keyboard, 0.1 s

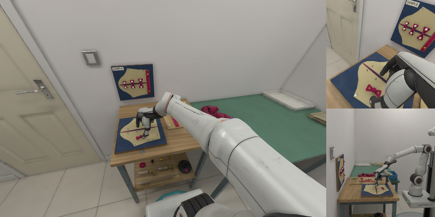R -129 483 436, -28 95 -13, -51 -3 86, 47, tips 22 20 175, 22 116 178, 9 62 106, -14 57 94, -30 56 84. Base. Head -14 37. Camera 553, 0 60 80, 100 0 0

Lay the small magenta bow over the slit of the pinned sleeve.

> d1 f2 s1 i1 l2 x12 thumb 0 2 -4 index 0 -3 -4
